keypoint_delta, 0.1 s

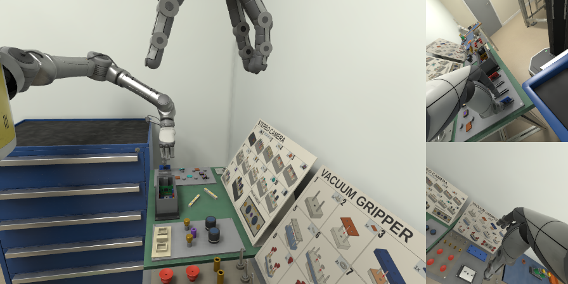R -10 10 341, 0 100 0, 98 0 19, 104, tips 9 -10 133, 25 112 135, 7 113 135, -11 113 131. L -192 464 1066, 0 100 0, -19 0 98, 5, tips 16 -35 134, 17 -66 135, 7 -47 80, -11 -43 71. Base. Camera 509, 1 32 95, 100 -4 0

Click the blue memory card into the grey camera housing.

R500500500500500500500500500 L500509499500500502500501502t500500500i500499500m500500500r500500500 B500500500
